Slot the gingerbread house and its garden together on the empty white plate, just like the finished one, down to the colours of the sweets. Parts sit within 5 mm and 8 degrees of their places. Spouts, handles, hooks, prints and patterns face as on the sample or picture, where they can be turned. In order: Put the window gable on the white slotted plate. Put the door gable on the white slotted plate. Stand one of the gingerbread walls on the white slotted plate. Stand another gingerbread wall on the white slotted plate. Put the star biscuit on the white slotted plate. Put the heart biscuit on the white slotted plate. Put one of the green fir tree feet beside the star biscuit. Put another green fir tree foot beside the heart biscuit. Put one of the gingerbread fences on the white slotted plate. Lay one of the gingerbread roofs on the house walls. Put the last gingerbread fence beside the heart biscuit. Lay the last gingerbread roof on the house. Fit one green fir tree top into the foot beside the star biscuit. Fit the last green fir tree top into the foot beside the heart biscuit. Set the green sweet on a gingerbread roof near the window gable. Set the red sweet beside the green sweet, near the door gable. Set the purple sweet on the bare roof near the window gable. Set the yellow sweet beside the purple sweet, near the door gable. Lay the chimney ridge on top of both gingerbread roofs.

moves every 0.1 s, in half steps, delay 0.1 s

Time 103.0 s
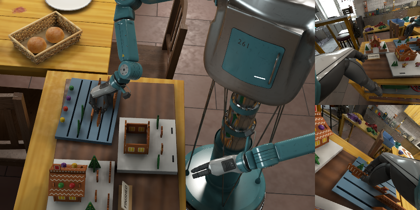C547 R477864581499599485400500510002t515538624i521554625m504555625e496778647 L573841502480587546592500539096t515512623i521394624m504394625e672787512

R591460464502496500500
R593472462500494500500e504518453
R595482460500494502500
R597492460500496502500
R599502461502496500500
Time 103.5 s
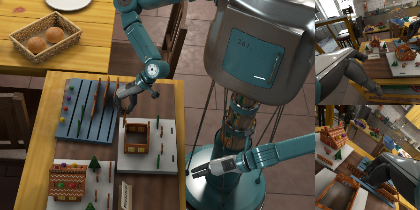C547 R501854571498599486400499505002t515538624i521554625m504555625e497782638 L573841502480587546592500539096t515512623i521394624m504394625e672787511

R597514464502494500500
R595524464500494502500e540546428
R593534464500496502500e546546430
R589542466500496500500e555548437
R586552473500496500500e560550447
